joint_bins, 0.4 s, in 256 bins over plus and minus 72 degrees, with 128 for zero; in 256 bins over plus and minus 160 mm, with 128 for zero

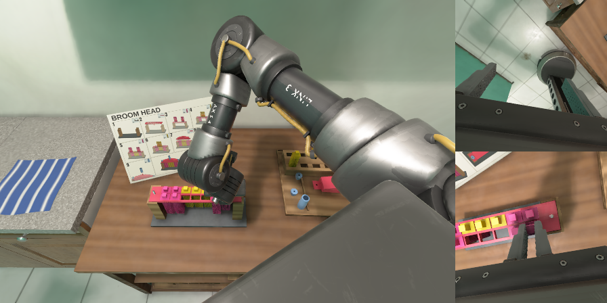R joints 95 4 -138 127 -70 -35 63, 422 -206 197, 36 -22 -91, -50 -87 1, 13. L joints -24 127 24 114 -70 28 134, 420 474 478, 0 0 -100, 0 -100 0, 110. Torso joints 917. Base. Head -30 50. Camera 118 -38 808, 56 -32 -77, -50 -87 0

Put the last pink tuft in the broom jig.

121 128 126 121 131 124 123 56 128 128 128 128 128 128 128 255 128 128 128 128 128 128
